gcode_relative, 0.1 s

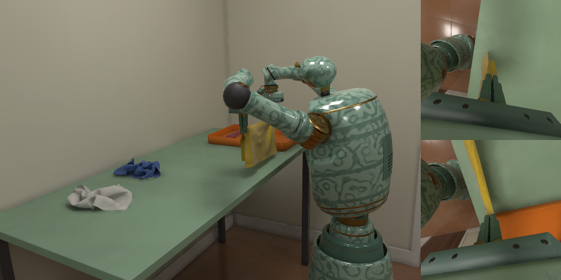R 425 -143 201, 0 -1 -100, 100 1 0, 1. L 415 174 202, -1 0 -100, 100 2 -1, 2. Base. Camera -294 1541 548, 52 -82 -24, -85 -53 -5

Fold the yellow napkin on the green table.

T1 G91 G1 X5.4 Y-0.5 Z-9.2 A0.1 B0.8 C0.0 S0.0
T2 G91 G1 X5.5 Y0.2 Z-8.9 A-0.1 B0.8 C0.1 S0.5
